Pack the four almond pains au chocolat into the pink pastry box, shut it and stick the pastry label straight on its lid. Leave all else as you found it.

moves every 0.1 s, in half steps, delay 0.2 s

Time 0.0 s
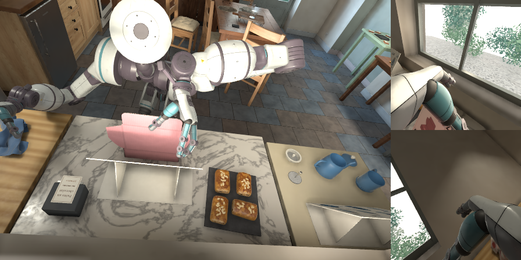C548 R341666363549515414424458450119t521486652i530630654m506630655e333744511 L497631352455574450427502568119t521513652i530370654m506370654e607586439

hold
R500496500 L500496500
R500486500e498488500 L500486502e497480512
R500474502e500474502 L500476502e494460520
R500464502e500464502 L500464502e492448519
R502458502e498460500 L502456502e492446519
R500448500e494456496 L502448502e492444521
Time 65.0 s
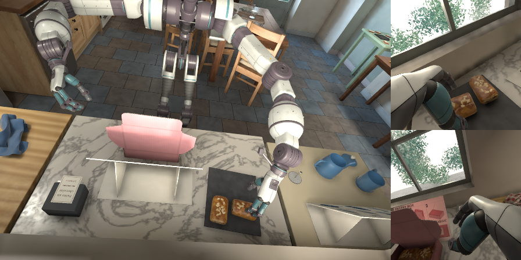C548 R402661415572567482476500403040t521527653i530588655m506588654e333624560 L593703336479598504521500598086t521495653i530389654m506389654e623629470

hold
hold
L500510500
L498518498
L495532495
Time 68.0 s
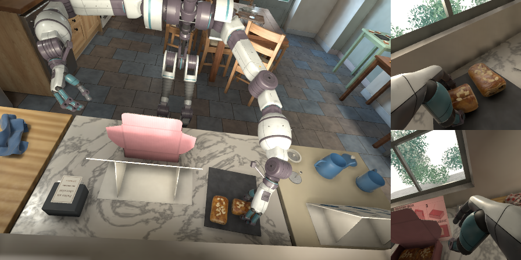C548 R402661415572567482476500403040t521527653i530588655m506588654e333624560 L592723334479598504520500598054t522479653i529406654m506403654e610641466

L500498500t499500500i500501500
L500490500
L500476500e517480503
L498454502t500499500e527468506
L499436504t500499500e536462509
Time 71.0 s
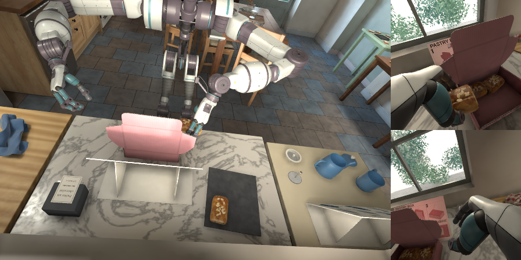C548 R402661416572567482476500403040t521527653i530588655m506588654e333624560 L517686420468594512508490599055t521481653i529406655m506405654e644617485

L403514503502496502500e426520439
L403514503502496502500e424522443
L401514503e423524447
L404516505503498504500e417522450
L404514505e418520454
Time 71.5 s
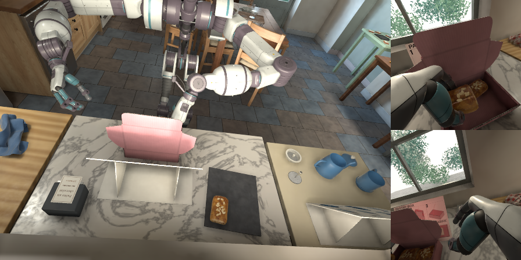C548 R402661416572567482476500403040t522527653i530588655m506588654e333623560 L490690421466593513506488599055t521481653i529406655m506405654e623623469

L407512502500496502500e419520460
L413512503500496502500e422520466
L436508502501498504500e442512477
L460506502e466510487
L484500500
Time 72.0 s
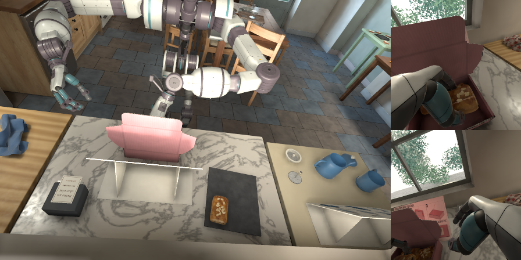C548 R402661415572567482476500403040t521527653i530588655m506588654e333623560 L466693422463592515503486599055t521481653i529406655m506405654e603628459

L496500501
hold
hold
L498508498499500496500
L497520496499500494500
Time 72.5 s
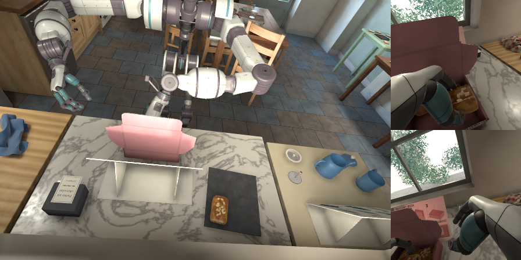C548 R402661416572567482476500403040t521527653i530588655m506588654e333623560 L464693423463592514504486599055t521481653i529406655m506405654e601629458

L495536497500500490500
L495550497500500488500
L493556497499500492500e475516494
L498556498499500496500
L502550498
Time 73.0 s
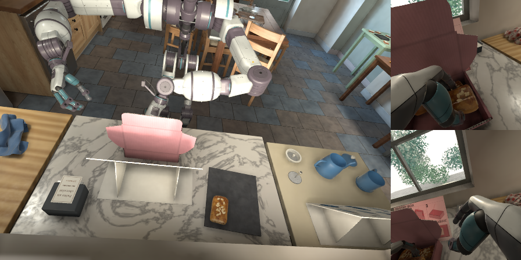C548 R402661415572567482476500403040t521527653i530588655m506588654e333623560 L463704422470594514503486599055t521481653i529406655m506405654e595632457

L500544500
L500538500
L500534500e494514503
L500526500t500502500i501498499m500498500
L500522500t500506500i501492499m500492500
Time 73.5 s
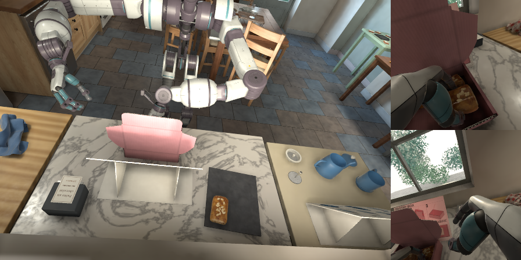C548 R402661416572567482476500403040t521527653i530588655m506588654e333623560 L463716421471595514502486599055t521481653i529406655m506406654e593638458

Lt500509500i500489500m500488501
L502504498i500489500m500489501
L501500496t501505500i500491500m500490501
Lm499492500
L499502496t500501500i500495500m499493500
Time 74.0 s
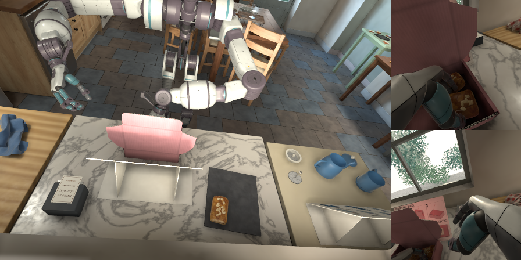C548 R402661416572567482476500403040t522527653i530588655m506588654e333623560 L463718421471595513503487599074t521490653i530395655m506397654e593639458

Lm499494500
L501502496
hold
Lm500496501
Li500499500
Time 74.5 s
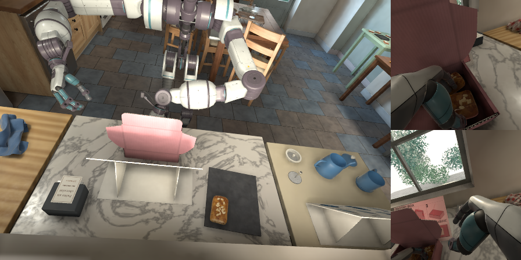C548 R402661416572567482476500403040t521527653i530588655m506588654e333623560 L463717421471595513502487599078t521491653i530392655m506393654e593639458

Lm500497501
L502494498
L502484498i500500499m499498500
L502466498i500500499m499499500
L502450498i500501500e505468493
L508434499m500501500e511452492
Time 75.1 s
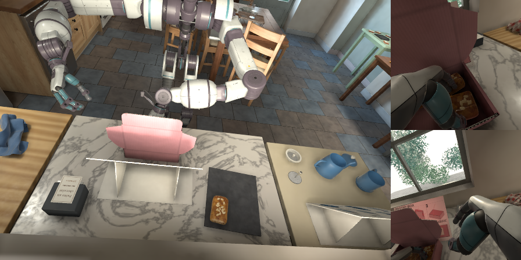C548 R402661415572567482476500403040t521527653i530588655m506588654e333623560 L463714421471595514502486599079t521491653i530392654m505391655e594637458

L518424501m501502500
L533420501500498500500i500501500m501503500
L547424501500494500500t500502500i500498500m501499500
L567442500500490500500t500504500i500496500m500496500e557462517
L585462499500484500500t500504500e571470527
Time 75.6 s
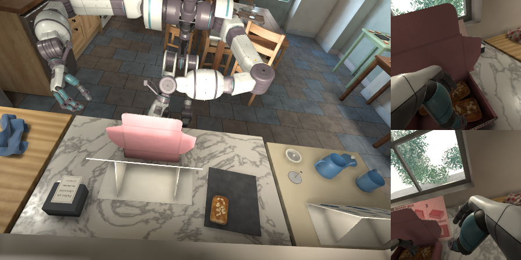C548 R402661416572567482476500403040t521527653i530588655m506588654e333624560 L470694421470595513500487599078t521491653i530393654m506393655e602626458

L599478501500478502500i500497500e581484538
L608486501500476502500e582492544
L611490501500476500500e585492550
L611488499500476500500e581492552
L609488499500474502500e580490556
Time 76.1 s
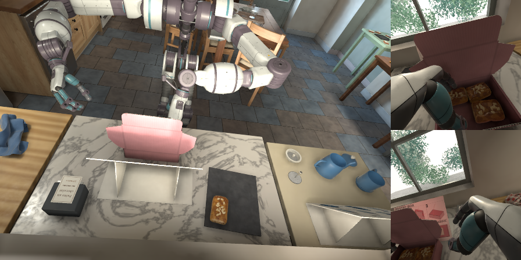C548 R402661415572567482476500403040t521527653i530588655m506588654e333623560 L497687420467594505481488597085t521495653i530389654m506389655e623622469

L609492499500474502500e574492559
L608490493500476500500e568490558
L605494486500476500500e559492556
L599496470500474500500e548494547
L593498457500474500500e536494539
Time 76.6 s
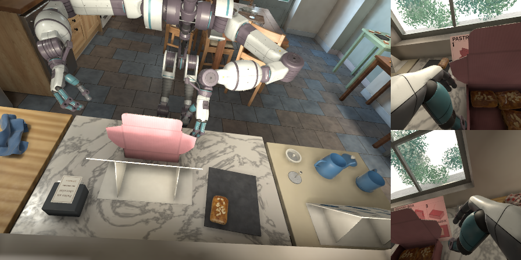C548 R402661416572567482476500403040t521527653i530588655m506588654e333623560 L526685418465594497459488590086t521495653i530389654m506389655e643619485

L586506444500474500500e527496528
L583506434498474500500e517498520
L578508429498476500500e510504513
L569508424498476500500e500502500
L556514420498476500500e490504487
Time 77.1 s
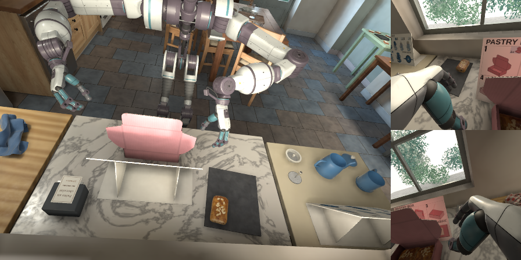C548 R402661415572567482476500403040t522527653i530588655m506588654e333623560 L550685402466593488439487578086t521495653i530389654m506389655e650619492

L544516416498476500500e478508475
L529520413496476501500e466510463
L518524408496476501500
L510526407498476500500
L506524406498476500500e439518447
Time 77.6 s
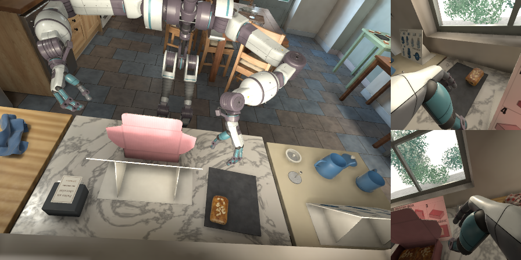C548 R402661416572567482476500403040t521527653i530588655m506588654e333623560 L561690379467592480423487563086t521495653i530389654m506389655e643621485

L503526404496476501500e435518447
L503526404496476501500e429516446
L504528406496476499500e425518447
L503524404496478499500e419516448
L502524409496478501500e415518450
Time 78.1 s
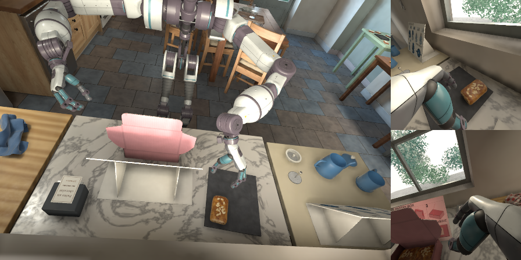C548 R402661415572567482476500403040t522527653i530588655m506588654e333623560 L563697353471592473412486545086t521495653i530389654m506389655e625626471

L503518415496478501500e414516455
L500516437496484499500e430514466
L500510462496490499500e454508479
L499504482498494498500
hold
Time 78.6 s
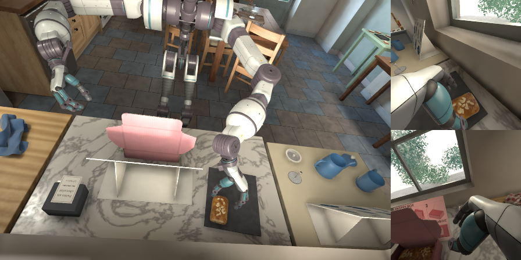C548 R402661415572567482476500403040t521527653i530588655m506588654e333623560 L564703333475591467406485530086t521495653i530389654m506389655e606629461

hold
hold
hold
hold
L498508498
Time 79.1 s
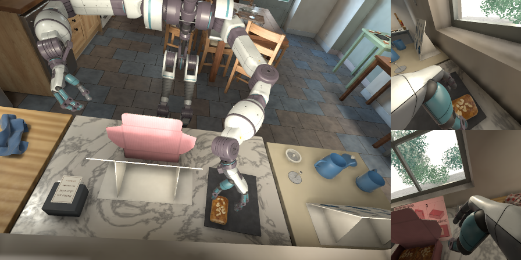C548 R402661415572567482476500403040t522527653i530588655m506588654e333623560 L564703333476591467405486529086t521495653i530389654m506389655e605629460

L498516498
L493530497
L493540495
L493548495
L495548497
L496546499
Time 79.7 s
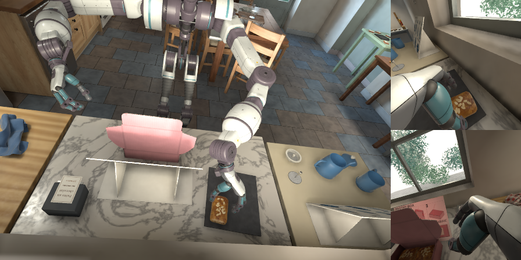C548 R402661416572567482476500403040t521527653i530588655m506588654e333623560 L563710332476591467405486529086t521495653i530389654m506389655e601634459

L498538498e484514499
L500528498e488508498
L500518498e492506499
L500510500
hold
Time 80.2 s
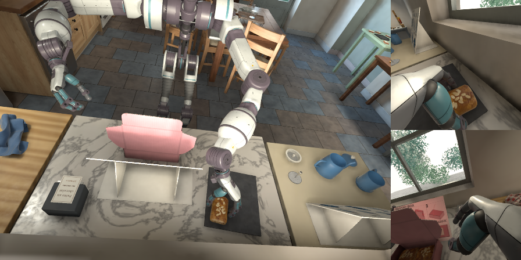C548 R402661416572567482476500403040t521527653i530588655m506588654e333623560 L562720331476591467405486529085t521495653i530389654m506389654e597638459

hold
Lt500498500i500502500m499502500
Lt500494500i500506500m499505500
Lt500491500i500509500m499509500
Lt500489500i500511500m499512501
Lt500498500i500502500m500501500
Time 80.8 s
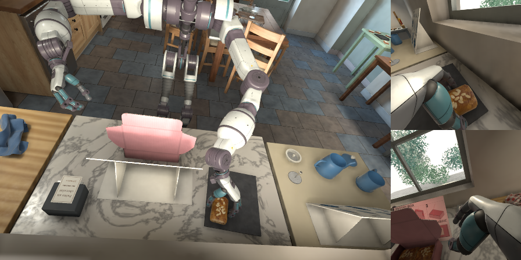C548 R402661416572567482476500403040t521527653i530588655m506588654e333623560 L562720331477591466405487529080t521492653i530392654m506391654e597638459

Lt500494500i500504500m500501500
Lt501491500i500506500m500502500
hold
Lt501492499i500506499m500504500
Lt500493499i500506499m500506500
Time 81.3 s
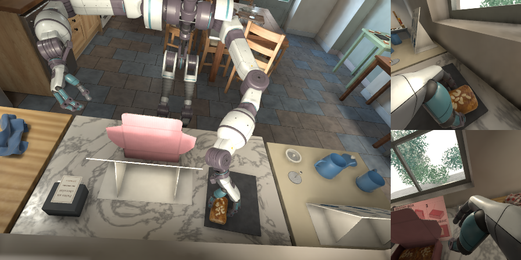C548 R402661416572567482476500403040t521527653i530588655m506588654e333623560 L562721331477591467405487529062t522481653i530401655m506397654e597638459

hold
Lt500497500i500503500
Lt500499500
L498500500t500501500
L498492500i500501500
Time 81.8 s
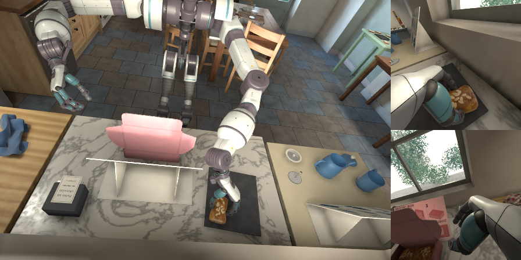C548 R402661416572567482476500403040t521527653i530588655m506588654e333623560 L562721331477591467405487529053t522477653i530405654m506402654e597638459

L498478500
L500456500
L501440504t500499500
L500434516500502500500e537464506
L501438530500508500500e555464514
L500448553500514500500t500499500e575470527
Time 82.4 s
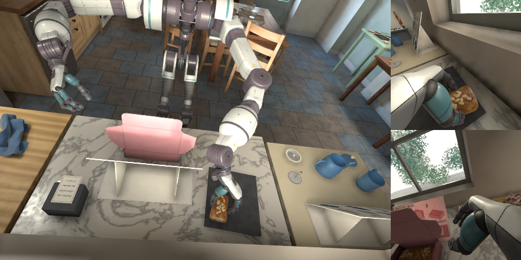C548 R402661415572567482476500403040t522527653i530588655m506588654e333623560 L562711332476591466405486529055t521480653i530405654m506403654e602633460

L499458573502520502500i500500501e589476541
L498466591502526502500e597480552
L498468602502528502500t500499500e596480558
Re502508500 L498472606502528500500e590480561
L498472604502530500500e585482564
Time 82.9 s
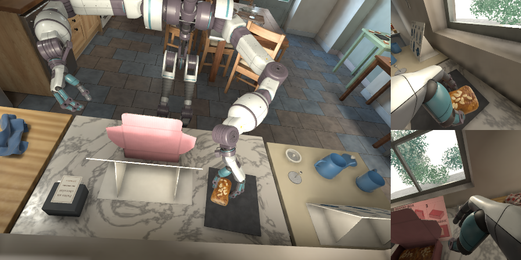C548 R402661415572567482476500403040t521527653i530588655m506588654e333623560 L561698350472591470412487545056t521480653i530404655m506403654e626626471

L496474604504530501500i500501499e579482565
L496472604504530501500e573482566
L492474603502530502500e564480563
L485476599502530502500e556482558
L470480594504530501500e542486546
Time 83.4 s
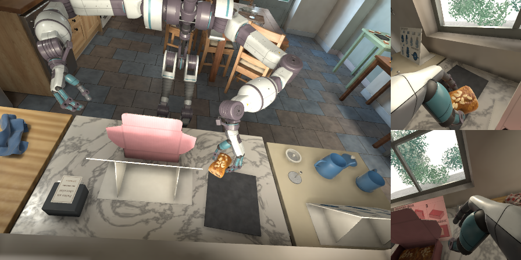C548 R402661415572567482476500403040t521527653i530588655m506588654e333624560 L560690379466592479426488566056t521480653i530404654m506403654e646621488

L457484588504530501500e528490534
L440488580502530502500e515494520
L429492576502528500500e505496505
L422496571502528500500e495500493
L419494563502530500500e490500485
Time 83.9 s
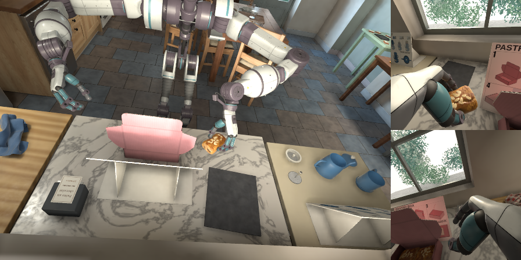C548 R402661416572567482476500403040t521527653i530588655m506588654e333624560 L549685403461592489447487584056t521480653i530404654m506403654e652619496

L416502556502530502500e480504477
L414506544502528502500e473506468
L412514530502526500500e463510459
L408518518502526500500e454514453
L407522511502526502500e448516449
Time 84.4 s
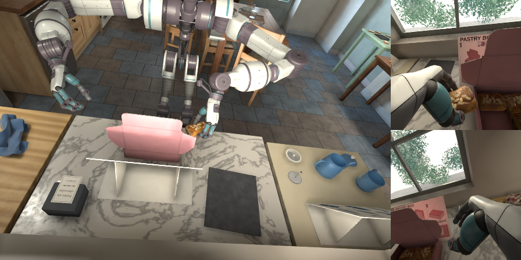C548 R402661416572567482476500403040t521527653i530588655m506588654e333624560 L527686419460592500470487595056t521480653i530404654m506403654e646620488

L408526506500526502500e444518450
L410524504500524500500e444516452
L417520503500522500500e445514456
L438516504500516500500e461512470
L462510502498510502500e475508484
